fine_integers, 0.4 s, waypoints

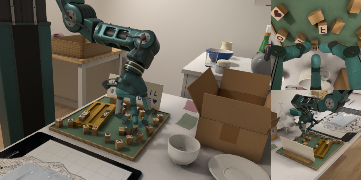R 539 37 64, 20 5 -98, 29 95 11, 17, tips 0 -18 151, 14 8 150, -14 8 150. Base. Camera 923 -443 399, -60 72 -35, 75 65 8
53919,3705,6399,4441,29139,1175,1725,0,-1835,15107,1401,809,15034,-1407,812,15032,0,0,0

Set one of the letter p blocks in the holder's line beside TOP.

56778,4052,6381,4579,28739,1246,2474,0,-2113,15235,1821,1021,15258,-1827,1024,15259,-26,0,1
